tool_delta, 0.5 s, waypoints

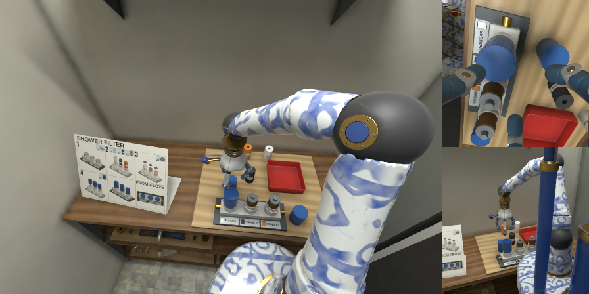R 39 597 402, -1 100 1, 38 0 92, 67, tips 0 -42 147, 36 21 147, -36 21 147. Base. Head 5 47. Camera 820, 0 73 68, 100 0 0

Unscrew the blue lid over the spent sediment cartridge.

R490471518500499615499t500500500i500500500m500500500 B500500500
